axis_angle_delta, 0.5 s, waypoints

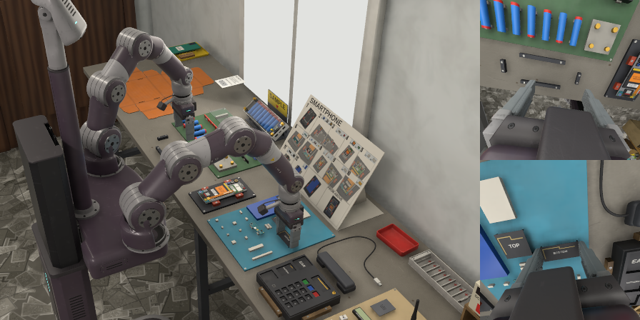R 517 -206 15, 0 0 -100, 2 -100 0, 71. L 407 348 135, 0 0 -100, 0 -100 0, 94. Base. Camera -308 -1447 1354, 38 72 -58, 89 -46 0

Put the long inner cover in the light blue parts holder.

right position: 0.0 0.0 0.0; rotation: -0.02 0.14 -0.99 0.5; gripper: 8.6
left position: 0.1 0.0 0.0
base: 0.0 0.0 0.0
